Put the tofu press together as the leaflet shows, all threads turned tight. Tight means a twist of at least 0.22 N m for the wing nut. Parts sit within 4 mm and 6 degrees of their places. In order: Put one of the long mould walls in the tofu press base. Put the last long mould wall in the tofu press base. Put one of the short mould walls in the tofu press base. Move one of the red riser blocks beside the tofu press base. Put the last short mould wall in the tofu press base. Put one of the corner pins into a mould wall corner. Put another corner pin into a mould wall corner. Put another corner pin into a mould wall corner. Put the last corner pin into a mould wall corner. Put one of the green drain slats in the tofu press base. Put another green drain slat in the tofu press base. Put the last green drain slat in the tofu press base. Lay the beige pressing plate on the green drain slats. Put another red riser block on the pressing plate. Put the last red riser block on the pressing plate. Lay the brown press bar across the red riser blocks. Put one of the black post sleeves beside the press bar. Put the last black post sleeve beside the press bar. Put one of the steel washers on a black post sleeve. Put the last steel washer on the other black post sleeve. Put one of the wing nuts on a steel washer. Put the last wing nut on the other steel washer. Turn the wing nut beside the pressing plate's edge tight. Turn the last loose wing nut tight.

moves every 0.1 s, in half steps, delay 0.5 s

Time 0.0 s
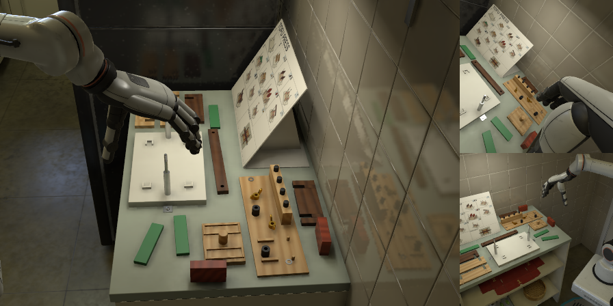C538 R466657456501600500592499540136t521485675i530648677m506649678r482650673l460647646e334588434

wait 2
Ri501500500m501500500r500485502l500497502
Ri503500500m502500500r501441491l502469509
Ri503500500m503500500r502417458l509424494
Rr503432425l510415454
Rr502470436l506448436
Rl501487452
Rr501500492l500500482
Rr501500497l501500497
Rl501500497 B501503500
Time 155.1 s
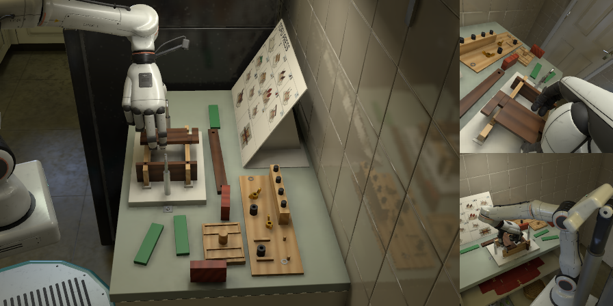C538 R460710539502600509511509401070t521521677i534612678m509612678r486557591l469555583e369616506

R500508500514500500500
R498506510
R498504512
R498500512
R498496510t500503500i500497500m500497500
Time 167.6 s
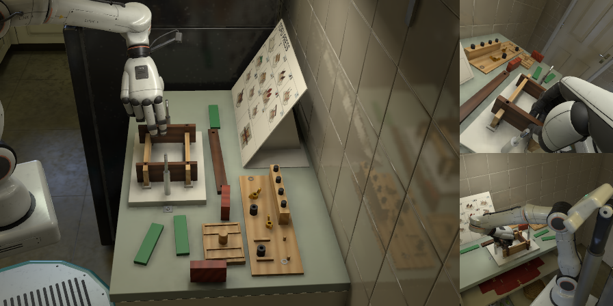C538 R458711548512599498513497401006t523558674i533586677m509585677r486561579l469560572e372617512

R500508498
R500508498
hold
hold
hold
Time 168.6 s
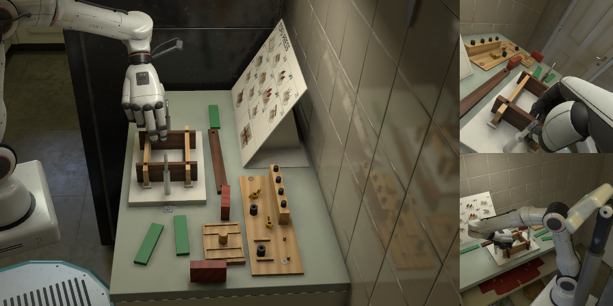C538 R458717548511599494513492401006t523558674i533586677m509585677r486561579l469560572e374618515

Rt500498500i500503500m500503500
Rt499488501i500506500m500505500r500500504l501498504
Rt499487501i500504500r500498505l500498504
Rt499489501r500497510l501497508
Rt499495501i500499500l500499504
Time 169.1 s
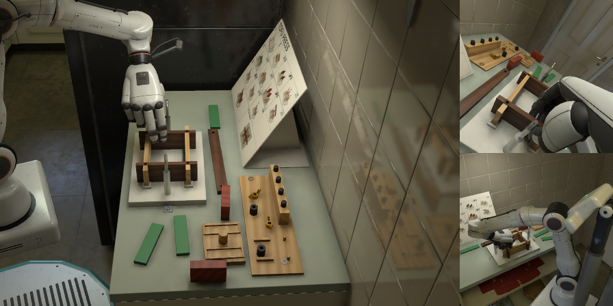C538 R458717548511599494513493401010t523556674i533588678m509587677r486561579l469560572e374618515

Rr500500505l502497505
Rt500499501r500500503l501498504
Rr500500503
Rr500500503
Rr500500502l500501502
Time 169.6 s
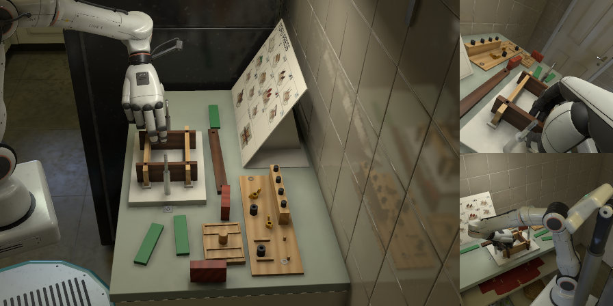C538 R458717548511599494513493401030t522542676i533593678m509592677r486557589l469557580e374618515

R498490498
R498476498
R500456500
R500436500
R500428498
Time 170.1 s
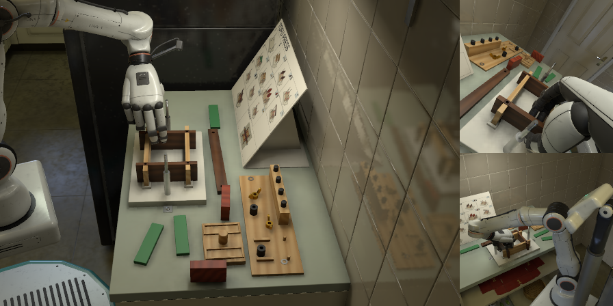C538 R458717548511599494513493401030t521541677i533593678m509592677r486558593l470555584e374618515

R500428498
R500438498
R500454498
R500474498
hold
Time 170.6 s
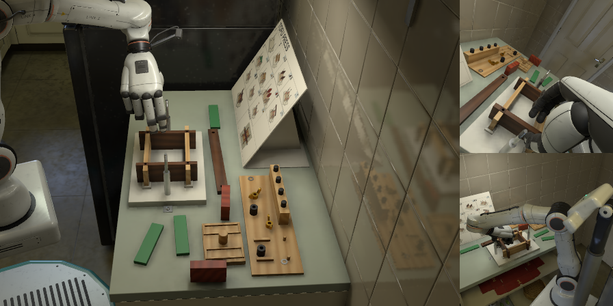C538 R458706548512599494513493401030t522541677i533593678m509592677r486557594l469555585e372617513

hold
hold
R498498498
Rt500499500
Rt500494502i500508503m499495497
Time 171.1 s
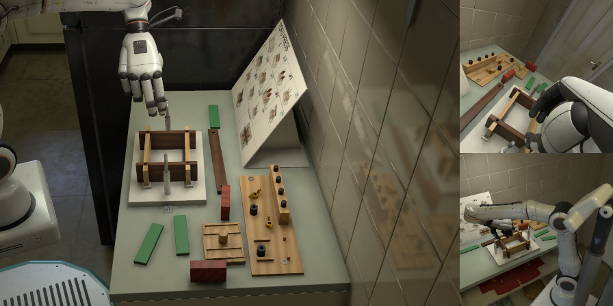C538 R458693548511599494513493401030t522541677i533593678m509593677r486557594l469555585e370616511

Rt499477503i497527504m498478480
Rt499460502i493540502m499468453
Rt500456498i489543496m501476444
Rt501467495i492528494m502492458
Ri495513496m501500480
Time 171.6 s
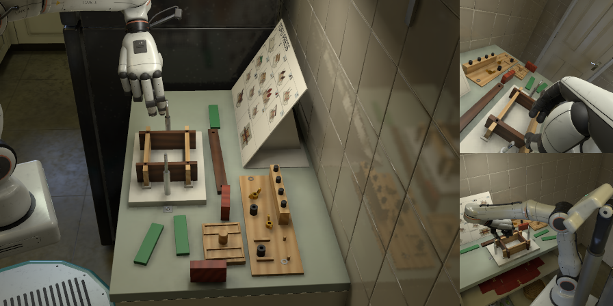C538 R458693548511599494513492401031t521540677i533593678m509592677r486557594l469555585e370616511

Rm500500493
Rm500502494
R500496498t500502501i500496501
R504476496500498500500t500508501i500490501
R512458492500492500500t500511501i500488501
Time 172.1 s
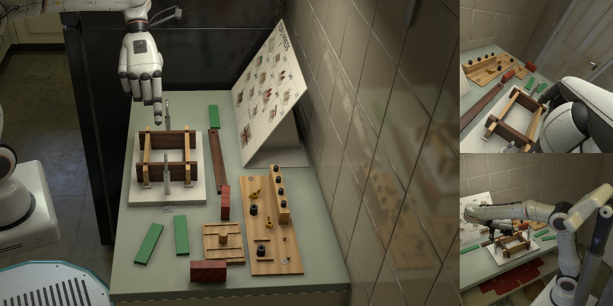C538 R458693548511599494513492401093t521488676i523644678m509560613r486557594l469555585e370616511

R538464482500476502500t500513501i500490500
R566482470500458502500i500490499
R584506463502448502500i500490500
R590526459502444502500t500503498i500490499
R592534459500442500500t500508499i500488500
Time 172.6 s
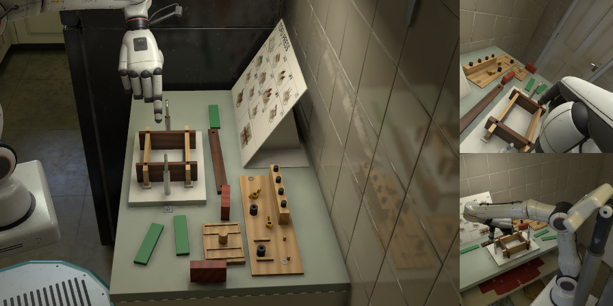C538 R459690548511599494514492401090t521489676i521638679m509562606r486557594l469555585e370616511

R590536461500442500500t500510500i500488496
R590536461500442498500t500512500i500488488
R590536461500444498500t500512500i502488480
R590536463500444498500t500510498i502490484
R590534463500444498500t500509493i502490492
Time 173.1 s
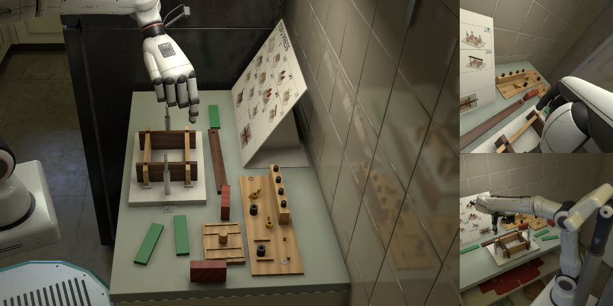C538 R479691540509600498554494416068t522502677i522621678m509562605r486557594l469555585e368615506

R584532465500446498500t500510485i501490498
R578528466500452496500t501510480i500494499
R572526470502456496500t501510486i500495500
R566524472502460496500t502510493i501496500
R562522472500464496500t501509498
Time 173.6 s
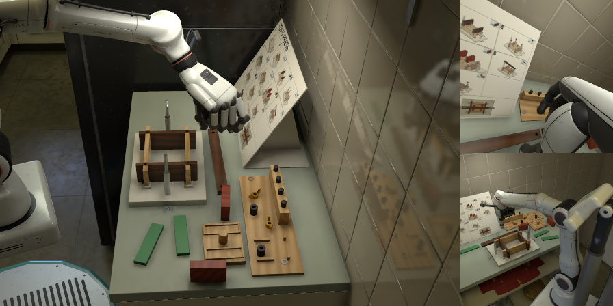C538 R504701531505600501590496457039t522520676i524600657m509562605r486557594l469555585e372616504

R562522472500464496500i500498500
R562524474500462496500t501503500
R562524474500462496500t501502500
R550524478500468498500t500503500
R534526486502480498500t500500499i501497499l501500499
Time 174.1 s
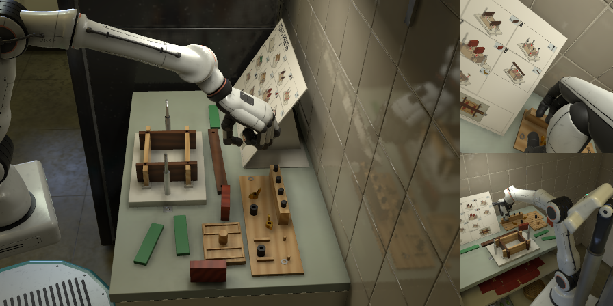C538 R524709523503600502600497499017t524537655i525590657m509562605r486557594l469555585e387620502

R516518492502490496500t499500500i500499500l501500500
Rt500501500i500498499
R498498500i499501500
Ri500501500
hold
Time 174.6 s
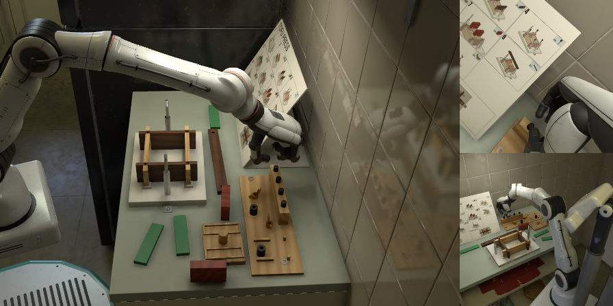C538 R539715516503600500595497531011t524543655i525589657m509562605r486557594l469555585e405628499

hold
hold
hold
hold
R498498502
